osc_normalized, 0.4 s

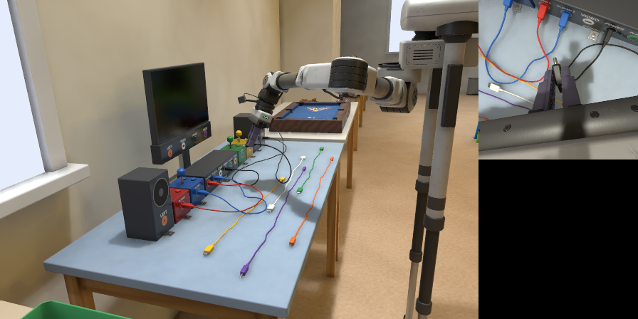R 720 127 169, 36 23 -91, 54 -84 0, 11. Base. Camera 301 1341 500, 34 -89 -29, -94 -34 -6

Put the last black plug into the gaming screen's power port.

[0.458, -0.359, 0.006, -0.001, 0.004, -0.360, 1.00, 0.000, 0.000, 0.000]
